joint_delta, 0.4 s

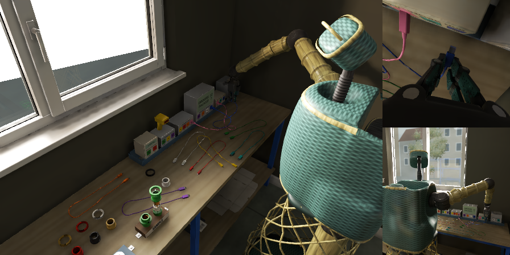R joints 115 41 21 77 -51 -49 6, 819 -530 86, -1 0 -100, 4 -100 0, 15. Torso joints 787. Camera -110 1063 1162, 52 -62 -59, -76 -64 1

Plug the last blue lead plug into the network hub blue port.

R493495506486506498497485
